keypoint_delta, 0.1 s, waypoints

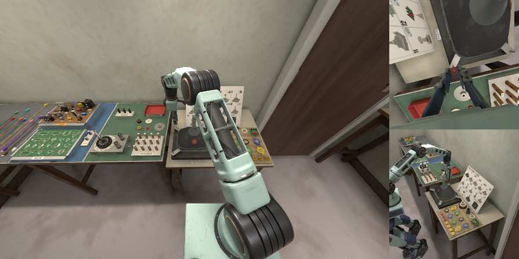R -128 621 622, 1 100 0, 2 -1 -100, 22. Base. Camera 752, 0 75 66, 100 0 0

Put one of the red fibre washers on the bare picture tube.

R494521499500500496498500505 B499500500
